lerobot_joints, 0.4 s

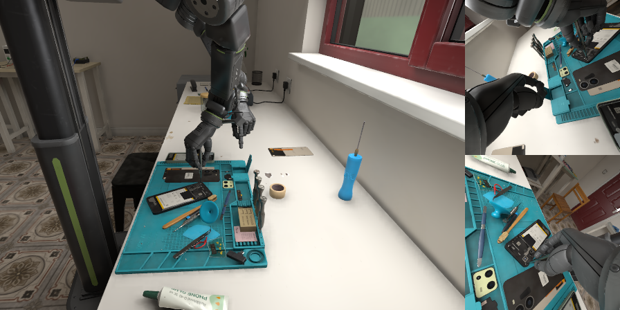R joints 61 32 -128 87 88 -64 -144, 281 -223 822, 4 5 -100, -92 -39 -6, 3, tips 12 32 104, 20 46 105, 5 48 105, -8 34 52, -18 34 47. L joints 59 -2 -121 53 114 -18 -44, 421 -119 842, -6 0 -100, -13 99 1, 0, tips 28 -65 79, 24 -89 104, 5 -33 54, -8 -32 49, -18 -31 46. Torso joints 923. Base. Camera 189 -866 1180, 25 86 -45, 96 -26 2
{"right_j1.pos": 61.2, "right_j2.pos": 31.8, "right_j3.pos": -127.6, "right_j4.pos": 86.9, "right_j5.pos": 87.6, "right_j6.pos": -63.6, "right_j7.pos": -143.9, "right_grip.pos": 4, "right_thumb_x.pos": 12.0, "right_thumb_y.pos": 31.6, "right_thumb_z.pos": 103.8, "right_index_x.pos": 20.0, "right_index_y.pos": 46.3, "right_index_z.pos": 105.4, "right_middle_x.pos": 5.5, "right_middle_y.pos": 47.7, "right_middle_z.pos": 105.2, "right_ring_x.pos": -7.9, "right_ring_y.pos": 34.5, "right_ring_z.pos": 51.7, "right_little_x.pos": -18.2, "right_little_y.pos": 33.5, "right_little_z.pos": 46.7, "left_j1.pos": 58.7, "left_j2.pos": -2.4, "left_j3.pos": -120.6, "left_j4.pos": 53.3, "left_j5.pos": 113.8, "left_j6.pos": -18.0, "left_j7.pos": -44.3, "left_grip.pos": 0, "left_thumb_x.pos": 27.7, "left_thumb_y.pos": -65.2, "left_thumb_z.pos": 79.1, "left_index_x.pos": 23.6, "left_index_y.pos": -89.1, "left_index_z.pos": 104.2, "left_middle_x.pos": 4.6, "left_middle_y.pos": -33.4, "left_middle_z.pos": 53.7, "left_ring_x.pos": -7.9, "left_ring_y.pos": -31.7, "left_ring_z.pos": 49.4, "left_little_x.pos": -18.2, "left_little_y.pos": -31.3, "left_little_z.pos": 46.2, "t1.pos": 923.1, "forward.pos": 0.0, "left.pos": 0.0, "turn_left.pos": 0.0}

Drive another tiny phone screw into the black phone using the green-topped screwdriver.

{"right_j1.pos": 57.5, "right_j2.pos": 39.2, "right_j3.pos": -120.7, "right_j4.pos": 84.7, "right_j5.pos": 98.5, "right_j6.pos": -56.2, "right_j7.pos": -132.5, "right_grip.pos": 0, "right_thumb_x.pos": 13.0, "right_thumb_y.pos": 35.6, "right_thumb_z.pos": 102.7, "right_index_x.pos": 20.2, "right_index_y.pos": 44.8, "right_index_z.pos": 105.5, "right_middle_x.pos": 5.4, "right_middle_y.pos": 46.4, "right_middle_z.pos": 104.9, "right_ring_x.pos": -8.0, "right_ring_y.pos": 34.5, "right_ring_z.pos": 51.6, "right_little_x.pos": -18.0, "right_little_y.pos": 33.6, "right_little_z.pos": 46.7, "left_j1.pos": 58.6, "left_j2.pos": -2.4, "left_j3.pos": -120.5, "left_j4.pos": 53.1, "left_j5.pos": 113.8, "left_j6.pos": -18.1, "left_j7.pos": -44.6, "left_grip.pos": 0, "left_thumb_x.pos": 27.7, "left_thumb_y.pos": -65.3, "left_thumb_z.pos": 78.9, "left_index_x.pos": 24.0, "left_index_y.pos": -92.3, "left_index_z.pos": 102.3, "left_middle_x.pos": 4.6, "left_middle_y.pos": -33.4, "left_middle_z.pos": 53.6, "left_ring_x.pos": -7.9, "left_ring_y.pos": -31.8, "left_ring_z.pos": 49.3, "left_little_x.pos": -18.1, "left_little_y.pos": -31.3, "left_little_z.pos": 46.1, "t1.pos": 923.7, "forward.pos": -0.2, "left.pos": 0.0, "turn_left.pos": 0.0}
